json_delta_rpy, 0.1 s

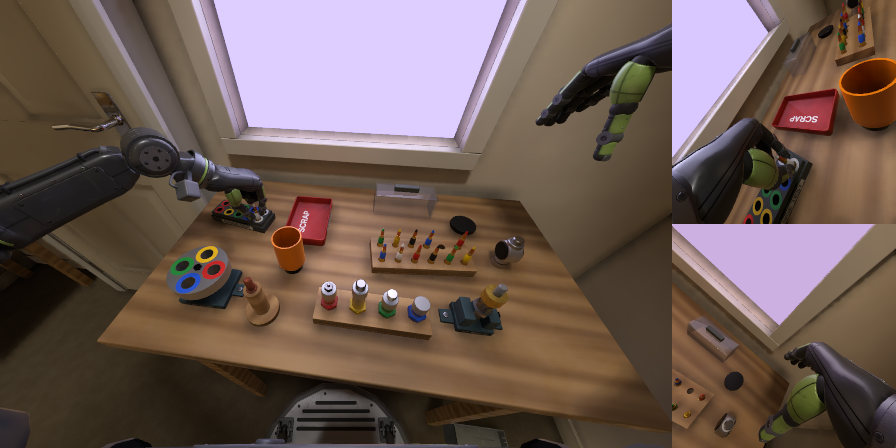R 440 -359 264, 0 0 -100, 100 0 0, 96, tips 15 -12 123, 21 106 124, 4 106 125, -13 107 122, -28 104 102. L 491 190 51, 5 -6 -100, -61 79 -8, 0, tips 15 -36 125, 16 -59 126, 7 -44 68, -10 -42 61, -21 -41 55. Camera 102 0 412, 70 0 -72, 0 -100 0

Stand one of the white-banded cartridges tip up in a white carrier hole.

{"left": {"position": {"x": 0.0, "y": 0.3, "z": -0.1}, "grip": 0.01, "thumb": {"thumb_x": -0.2, "thumb_y": 2.7, "thumb_z": 0.5}, "index": {"index_x": -0.3, "index_y": -2.5, "index_z": 0.4}}}
